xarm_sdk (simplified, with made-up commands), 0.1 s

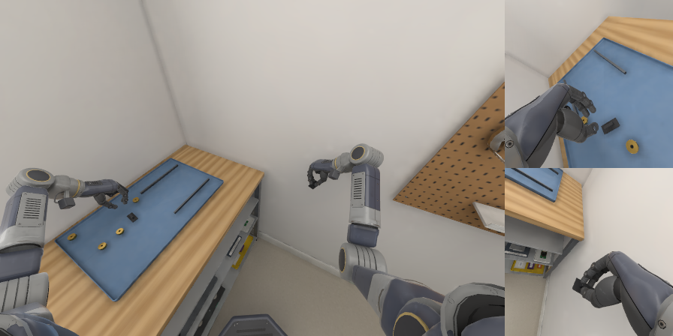R 580 -290 143, 0 0 -100, 83 56 0, 3, tips 15 37 124, 24 56 125, 6 56 125, -10 42 56, -22 42 51. L 531 499 120, 0 0 -100, -77 63 0, 17, tips 15 -31 124, 24 -62 126, 6 -63 125, -10 -40 66, -22 -39 60. Base. Head -3 43. Camera 117 -3 672, 73 -4 -68, -5 -100 0
right.set_servo_cartesian([580.2, -290.3, 142.9, 179.7, 0.1, 124.4])
right.set_gripper_position(30)
right.move_thumb(14.8, 37.4, 124.0)
right.move_index(23.6, 55.5, 125.4)
right.move_middle(6.1, 56.1, 125.1)
right.move_ring(-10.0, 42.3, 55.8)
right.move_little(-22.0, 42.2, 50.8)
left.set_servo_cartesian([531.0, 498.9, 119.9, 179.9, -0.1, -129.2])
left.set_gripper_position(149)
left.move_thumb(15.0, -30.8, 124.5)
left.move_index(23.9, -62.5, 125.5)
left.move_middle(5.8, -62.7, 125.3)
left.move_ring(-9.9, -40.5, 66.3)
left.move_little(-21.5, -38.8, 60.1)
base.move(0.0, 0.0, 0.0)
head.move(-2.9, 42.9)

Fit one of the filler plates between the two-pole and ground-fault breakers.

right.set_servo_cartesian([580.4, -290.1, 142.8, 179.8, 0.1, 124.4])
right.set_gripper_position(0)
right.move_thumb(16.5, 49.9, 120.0)
right.move_index(22.3, 49.0, 123.1)
right.move_middle(5.7, 50.2, 122.2)
right.move_ring(-10.1, 42.5, 55.7)
right.move_little(-21.7, 42.2, 50.7)
left.set_servo_cartesian([532.0, 498.7, 78.8, 179.9, -0.1, -128.7])
left.set_gripper_position(150)
left.move_thumb(15.1, -30.6, 124.5)
left.move_index(24.0, -62.5, 125.2)
left.move_middle(5.8, -62.8, 125.4)
left.move_ring(-10.0, -40.6, 66.3)
left.move_little(-20.8, -39.0, 59.6)
